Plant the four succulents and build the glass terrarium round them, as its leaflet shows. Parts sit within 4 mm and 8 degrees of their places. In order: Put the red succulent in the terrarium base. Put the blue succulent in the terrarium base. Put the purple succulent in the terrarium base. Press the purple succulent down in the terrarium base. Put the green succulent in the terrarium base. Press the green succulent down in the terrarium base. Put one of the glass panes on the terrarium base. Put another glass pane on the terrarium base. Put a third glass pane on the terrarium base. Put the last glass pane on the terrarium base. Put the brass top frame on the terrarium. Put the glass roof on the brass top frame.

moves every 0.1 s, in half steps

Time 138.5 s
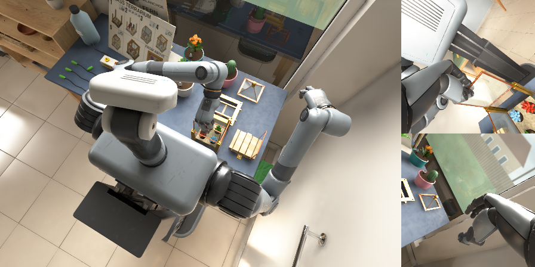C570 R606686353522594526490476596050t517513623i527580624m506580624r487540566e561703263 L509698330524593472549514586000t516462623i524449625m506448624r486457556e430678378

hold
hold
hold
hold
L498520498
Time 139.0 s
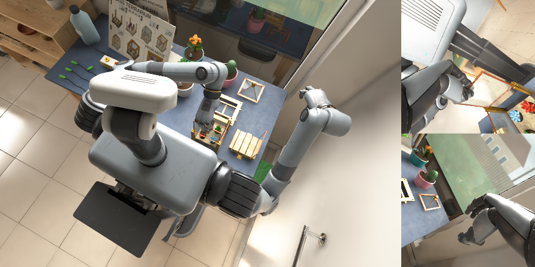C570 R606686353522594526490476596050t517513623i527580624m506580624r487540566e561703263 L509699330524593472549513586000t516462623i524449625m506448624r486457556e430678378

L498540500
L500558500
L500566500
L500572500
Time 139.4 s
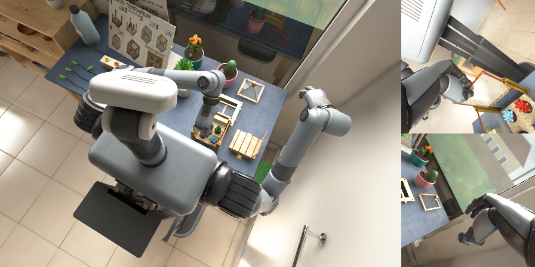C570 R606686353522594526490476596050t517513623i527580624m506580624r487540566e561703263 L509712330524593472549514586000t516462623i524449625m506448624r486457556e428682375

L500572500
L500570500
L498564500
L498550500
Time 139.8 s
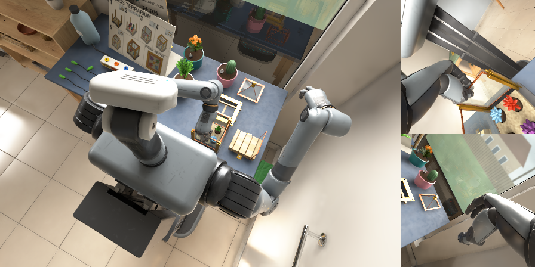C570 R606686353522594526490476596050t517513623i527580624m506580624r487540566e561703263 L509726330524593472549514586000t516462623i524449625m506448624r486457556e426686372

L500532500
L500516500
hold
hold
L500498500500500502500t504479492i499514494m500507497
